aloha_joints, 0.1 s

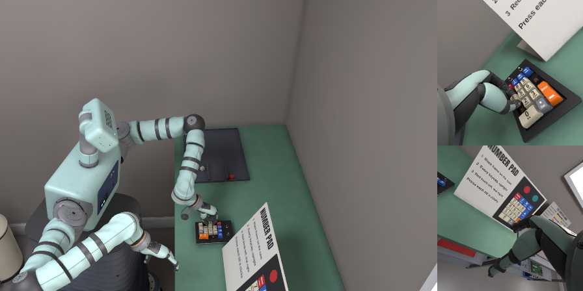R joints 75 103 -38 136 -120 90 -147, 420 -283 223, 0 0 -100, 100 0 0, 81, tips 13 -10 103, 18 89 104, 3 90 105. L joints 110 41 -103 114 -153 95 -86, 503 65 40, 5 2 -100, -95 -30 -6, 3, tips 14 -28 104, 14 -49 105, 5 -37 54. Torso joints 201. Camera 722 -985 1331, -14 76 -63, 98 21 3
[1.912, 0.721, -1.799, 1.994, -2.674, 1.661, -1.500, 0.04, 0.014, -0.028, 0.104, 0.014, -0.049, 0.105, 0.005, -0.037, 0.054, 1.301, 1.800, -0.671, 2.367, -2.096, 1.570, -2.563, 1.00, 0.013, -0.010, 0.103, 0.018, 0.089, 0.104, 0.003, 0.090, 0.105, 0.201]

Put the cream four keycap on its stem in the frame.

[1.900, 0.711, -1.806, 1.987, -2.686, 1.655, -1.490, 0.00, 0.018, -0.061, 0.085, 0.021, -0.016, 0.084, 0.005, -0.038, 0.053, 1.301, 1.798, -0.672, 2.366, -2.097, 1.571, -2.563, 1.00, 0.013, -0.010, 0.103, 0.018, 0.089, 0.104, 0.003, 0.090, 0.105, 0.201]
